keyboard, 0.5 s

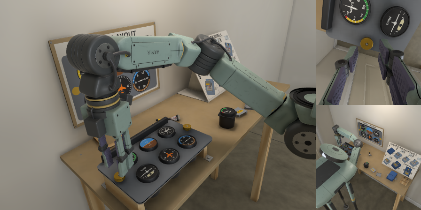R -118 324 368, 0 100 0, 90 0 -43, 36. Base. Camera 459, -3 45 89, 100 7 0

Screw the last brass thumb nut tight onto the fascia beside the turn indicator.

> d24 r56 s23
